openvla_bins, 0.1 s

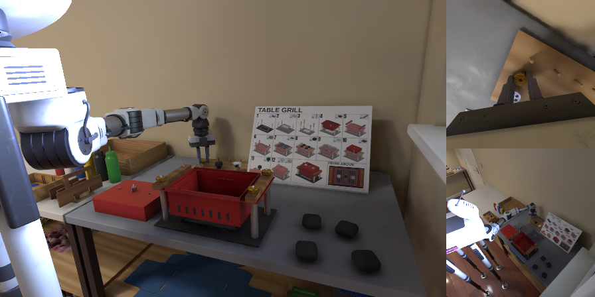R -89 54 1270, 6 96 27, 96 -13 24, 25. Base. Camera 423, -6 -96 -28

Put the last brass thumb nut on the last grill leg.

127 123 120 127 118 125 0 128 128 128
